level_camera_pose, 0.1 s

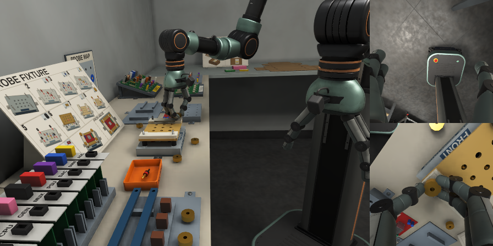R -36 266 819, 0 100 0, -73 0 -69, 15, tips 0 -17 145, 12 14 146, -12 15 146. L 250 234 423, 0 100 0, -61 0 79, 126, tips 0 75 145, 12 -74 147, -12 -74 147. Base. Camera 348, -2 35 94, 100 5 0
R491566455500600500427500431015t500500500i500500500m500500500 L562559356500600500439500579126t500500500i500500500m500500500 B500500500

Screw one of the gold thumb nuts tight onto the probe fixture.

R491566455500600500403500475000t500512495i500490496m500490496 L562558356500600500439500579126
